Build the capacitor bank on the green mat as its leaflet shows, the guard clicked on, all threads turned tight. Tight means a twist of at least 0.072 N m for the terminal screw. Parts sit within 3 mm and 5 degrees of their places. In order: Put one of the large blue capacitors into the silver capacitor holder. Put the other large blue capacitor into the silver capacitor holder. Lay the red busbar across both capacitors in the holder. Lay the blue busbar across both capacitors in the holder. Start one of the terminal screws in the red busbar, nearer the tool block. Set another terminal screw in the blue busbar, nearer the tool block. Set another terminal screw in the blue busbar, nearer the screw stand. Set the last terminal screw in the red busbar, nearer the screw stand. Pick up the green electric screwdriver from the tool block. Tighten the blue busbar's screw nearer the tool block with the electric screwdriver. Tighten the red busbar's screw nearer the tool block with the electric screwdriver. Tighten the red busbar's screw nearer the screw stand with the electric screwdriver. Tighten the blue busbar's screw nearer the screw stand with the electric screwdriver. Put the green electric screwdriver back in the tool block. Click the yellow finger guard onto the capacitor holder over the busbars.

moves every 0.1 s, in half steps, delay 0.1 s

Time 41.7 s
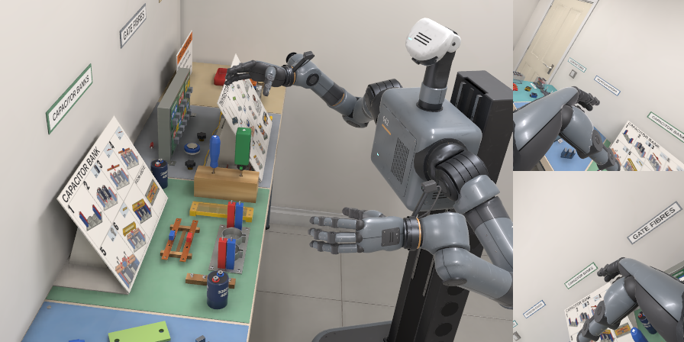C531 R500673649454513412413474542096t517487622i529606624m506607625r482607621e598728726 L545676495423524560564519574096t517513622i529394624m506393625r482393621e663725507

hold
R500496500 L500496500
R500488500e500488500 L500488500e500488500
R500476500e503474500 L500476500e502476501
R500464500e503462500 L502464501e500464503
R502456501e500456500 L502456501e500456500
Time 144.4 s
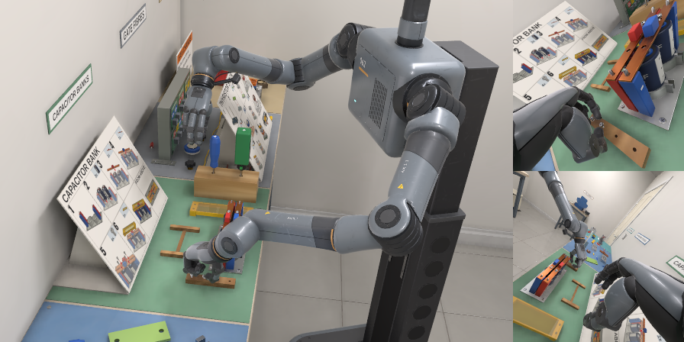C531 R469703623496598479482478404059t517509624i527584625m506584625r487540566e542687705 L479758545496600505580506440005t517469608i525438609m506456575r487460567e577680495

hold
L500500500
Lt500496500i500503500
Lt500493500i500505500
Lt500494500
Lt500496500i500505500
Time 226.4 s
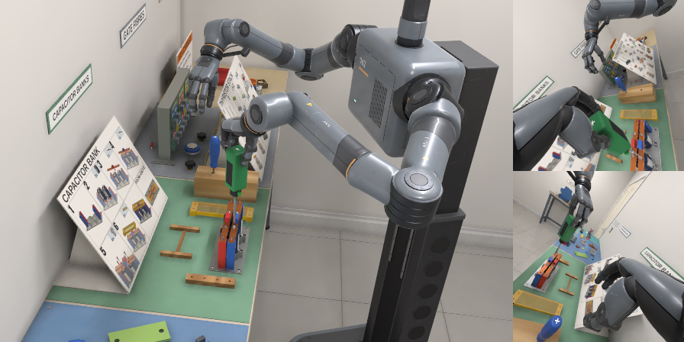C531 R470689643494598479466478408059t517509624i527584625m506584625r487540566e550682714 L498685572491599513553515417036t516480623i526428625m506428625r486457556e579654484

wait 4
L503504500
L503508500
L503508500
L503506500
L503506500
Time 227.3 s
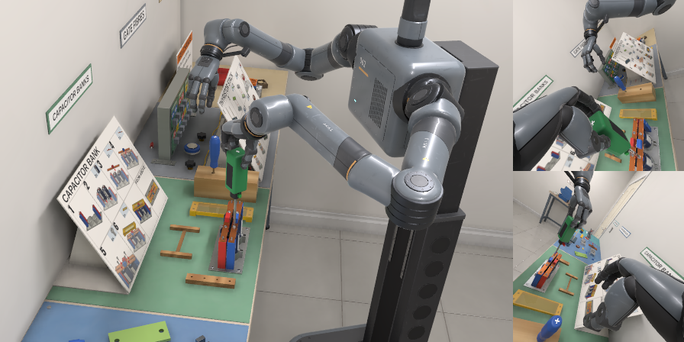C531 R470689643494598479466478408059t517509624i527584625m506584625r487540566e550682714 L498687572491599513554516417036t516480623i526428625m506428625r486457556e579655484

L502506501
hold
hold
hold
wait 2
L500506500
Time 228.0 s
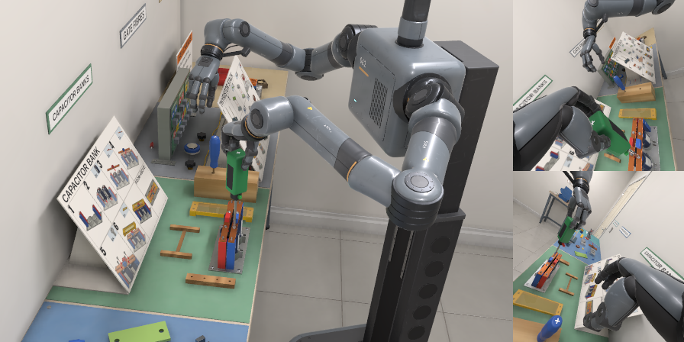C531 R470689643493598479466478408059t517509624i527584625m506584625r487540566e550682714 L498688572491599513554516417036t516480623i526428625m506428625r486457556e579655484

L500508500
L501510498
L500510497
hold
L498510499
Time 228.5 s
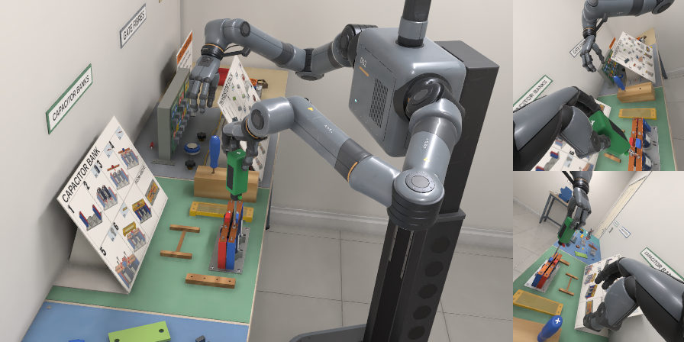C531 R470689643493598479466478408059t517509624i527584625m506584625r487540566e550682714 L498688572491599513553516417036t516480623i526428625m506428625r486457556e579655484

hold
hold
hold
hold
L498510499
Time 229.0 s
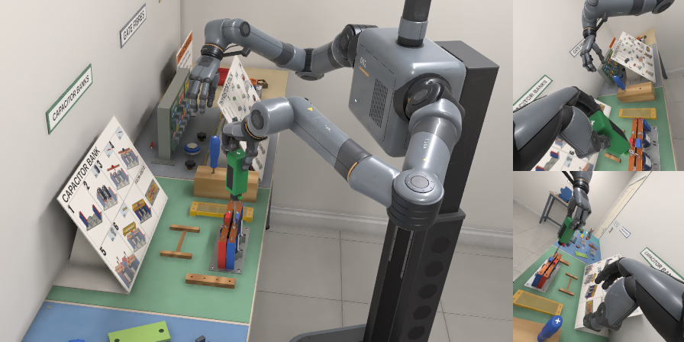C531 R470689643493598479466478408059t517509624i527584625m506584625r487540566e550682714 L498688572491599513554516417036t516480623i526428625m506428625r486457556e579655484

hold
hold
L501510498
hold
hold
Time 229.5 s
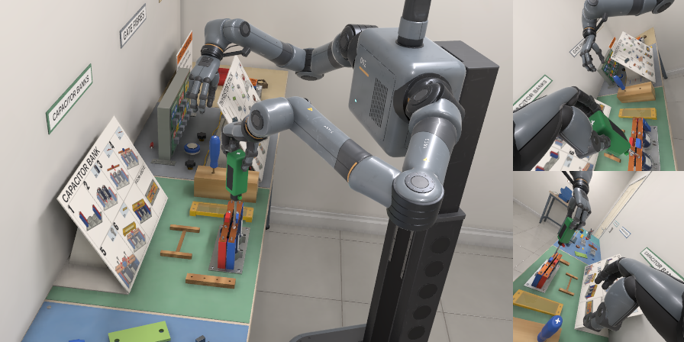C531 R470689643493598479466478408059t517509624i527584625m506584625r487540566e550682714 L498688572491599513554516417036t516480623i526428625m506428625r486457556e579655484

L498510499
hold
hold
L500510500
hold
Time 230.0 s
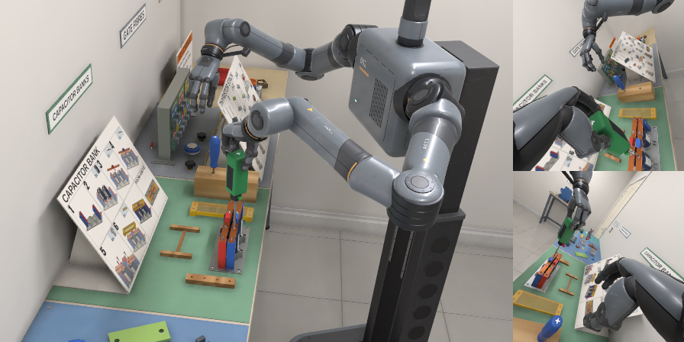C531 R470689643493598479466478408059t517509624i527584625m506584625r487540566e550682714 L498688572491599513554516417036t516480623i526428625m506428625r486457556e579655484

hold
hold
L498510499
hold
hold
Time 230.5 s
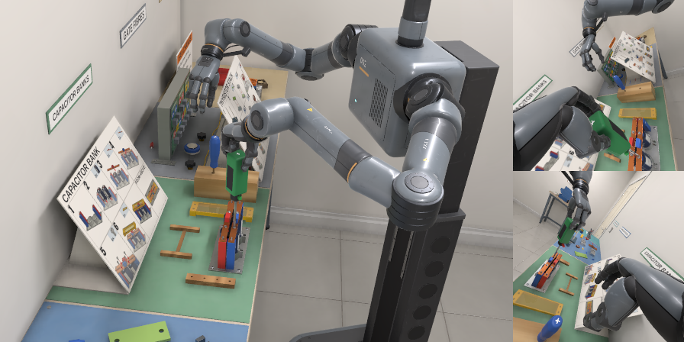C531 R470689643493598479466478408059t517509624i527584625m506584625r487540566e550682714 L498689572491599513554516417036t516480623i526428625m506428625r486457556e579655484

L501510498
Lt508455481m499521492
hold
L498510499
hold
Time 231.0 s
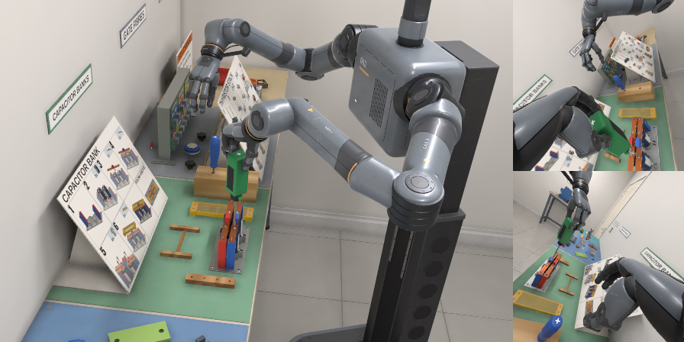C531 R470689643493598479466478408059t517509624i527584625m506584625r487540566e550682714 L498689572491599513554516417036t518480623i526427625m506428624r486457556e580655484

hold
hold
L500510500
hold
hold
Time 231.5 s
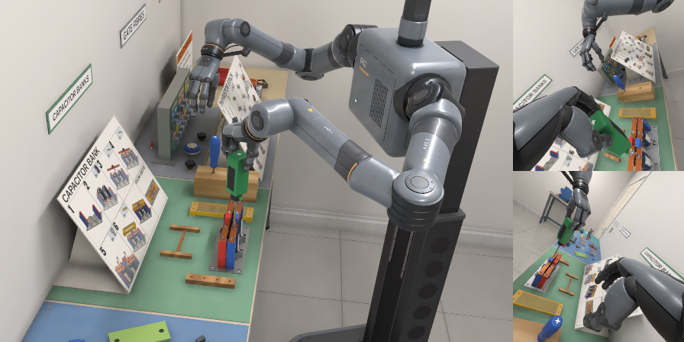C531 R470689643493598479466478408059t517509624i527584625m506584625r487540566e550682714 L498689572491599513554516417035t521480623i526427625m506429624r486457556e579656484

Lt502455481i499524493m499518493
hold
Lt498455481i499524493m499516494
L499512502
hold
